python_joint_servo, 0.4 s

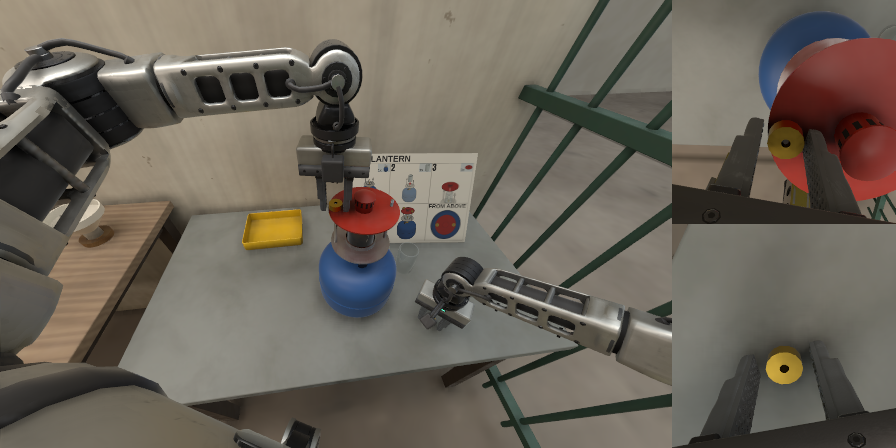R joints 58 32 -95 85 -117 67 -102, 418 -146 17, -1 0 -100, 31 95 0, 40. L joints 99 35 -90 102 -82 93 80, 431 120 338, 0 0 -100, 22 -98 0, 32. Torso joints 454. Base. Head 17 45. Camera 118 24 610, 68 20 -71, 29 -96 0
right.servo_j([1.016, 0.559, -1.664, 1.484, -2.033, 1.167, -1.779])
right.gripper.move(0.040)
left.servo_j([1.725, 0.615, -1.573, 1.786, -1.430, 1.627, 1.395])
left.gripper.move(0.032)
torso.move(0.454)
base.move(0.000, 0.000, 0.000)
head.move(0.293, 0.784)

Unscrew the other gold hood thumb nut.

left.servo_j([1.685, 0.614, -1.521, 1.784, -1.454, 1.663, 0.424])
head.move(0.291, 0.783)
